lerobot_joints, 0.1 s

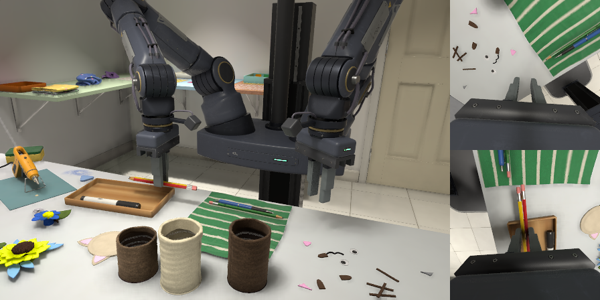R joints 18 45 36 103 -56 58 -44, 461 -153 796, 0 -1 -100, 100 7 0, 14. L joints -7 31 -4 109 -26 44 -18, 437 196 820, 0 0 -100, -65 -76 0, 24. Torso joints 436. Base. Camera 1059 250 1105, -88 -36 -32, -38 92 1
{"right_j1.pos": 18.3, "right_j2.pos": 45.2, "right_j3.pos": 36.5, "right_j4.pos": 103.3, "right_j5.pos": -56.1, "right_j6.pos": 58.5, "right_j7.pos": -44.3, "right_grip.pos": 13, "left_j1.pos": -6.6, "left_j2.pos": 31.0, "left_j3.pos": -3.6, "left_j4.pos": 108.8, "left_j5.pos": -26.5, "left_j6.pos": 44.5, "left_j7.pos": -17.5, "left_grip.pos": 21, "t1.pos": 435.7, "forward.pos": 0.0, "left.pos": 0.0, "turn_left.pos": 0.0}

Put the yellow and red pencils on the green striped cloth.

{"right_j1.pos": 10.9, "right_j2.pos": 48.6, "right_j3.pos": 36.0, "right_j4.pos": 101.8, "right_j5.pos": -56.3, "right_j6.pos": 58.8, "right_j7.pos": -36.1, "right_grip.pos": 11, "left_j1.pos": -5.4, "left_j2.pos": 30.8, "left_j3.pos": -1.6, "left_j4.pos": 110.4, "left_j5.pos": -28.4, "left_j6.pos": 43.9, "left_j7.pos": -24.7, "left_grip.pos": 21, "t1.pos": 437.0, "forward.pos": 0.0, "left.pos": 0.1, "turn_left.pos": 0.0}
